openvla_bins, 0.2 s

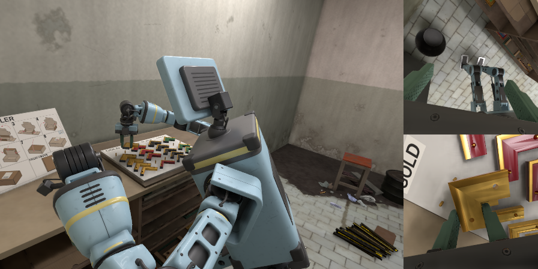R -405 59 1280, -11 93 34, 99 8 10, 35. L -267 228 597, -6 82 57, 21 -54 81, 110. Base. Camera 1486, 11 -94 -34

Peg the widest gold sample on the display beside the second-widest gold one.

111 129 131 134 129 128 0 128 128 128 128 128 128 255 128 128 128
